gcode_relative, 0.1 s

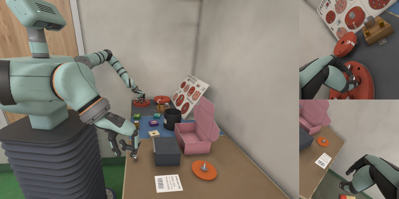R 476 -326 264, 0 0 -100, 100 1 0, 11, tips 12 23 104, 13 56 105, 5 37 62. L 368 540 52, 1 2 -100, -78 -63 -2, 5, tips 13 -26 104, 13 -51 105, 6 -37 54. Base. Camera 565 -588 509, -10 93 -36, 99 11 0

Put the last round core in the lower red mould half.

T1 G91 G1 X0.0 Y0.0 Z0.0 A0.0 B0.0 C0.0 S11.4
T2 G91 G1 X0.5 Y-0.3 Z-2.4 A0.0 B0.0 C0.0 S0.0
